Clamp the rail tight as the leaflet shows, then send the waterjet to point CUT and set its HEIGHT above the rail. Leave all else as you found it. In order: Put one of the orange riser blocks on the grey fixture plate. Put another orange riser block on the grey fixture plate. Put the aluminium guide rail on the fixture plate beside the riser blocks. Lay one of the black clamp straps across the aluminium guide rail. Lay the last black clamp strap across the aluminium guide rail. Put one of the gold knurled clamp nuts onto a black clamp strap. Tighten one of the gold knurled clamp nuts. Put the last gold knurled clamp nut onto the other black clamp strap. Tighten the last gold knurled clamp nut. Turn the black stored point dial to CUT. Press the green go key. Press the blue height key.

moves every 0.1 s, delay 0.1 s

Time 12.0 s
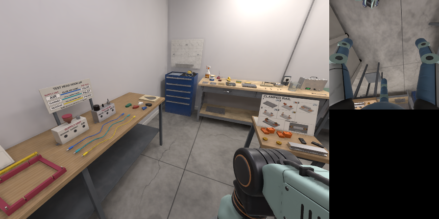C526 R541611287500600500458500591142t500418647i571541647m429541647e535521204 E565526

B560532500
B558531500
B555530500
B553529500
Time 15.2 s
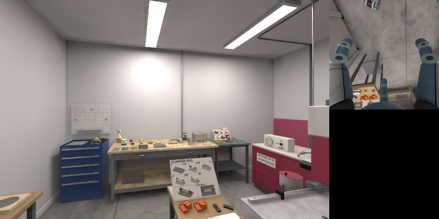C500 R493621301500600500410501543142t500418647i571541647m429541647e541531233 E525500

E370547
E427597
E472631
E491635
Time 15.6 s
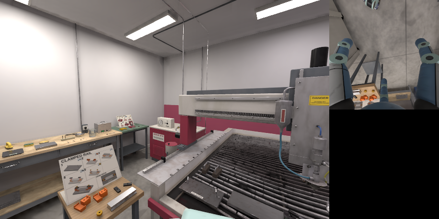C509 R451618283501600500402501483142t500418647i571541647m429541647e530528256 E490509

E498623
E499604
E500581
E500557
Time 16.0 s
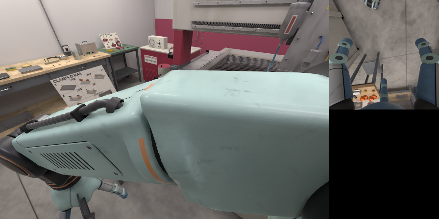C541 R450605283501600500402501479142t500418647i571541647m429541647e529515258 E488541

hold
hold
hold
hold
